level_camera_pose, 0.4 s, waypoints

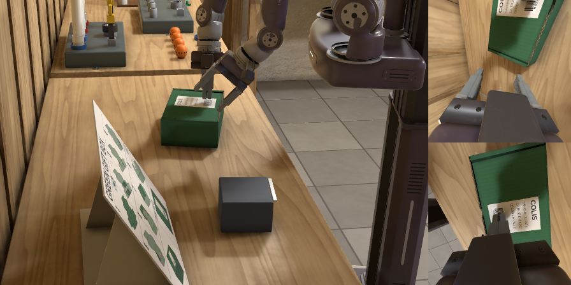R -6 667 1782, -2 95 -32, -100 1 7, 3. L 2 610 1619, -65 76 6, 75 65 -6, 70. Base. Camera 1568, 1 42 91, 100 -2 0
R498667696498595468400501507003 L500652655435576506575565494070 B500500500

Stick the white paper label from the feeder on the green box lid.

R497649711499599486400500507070 L501652655435576506575566494070
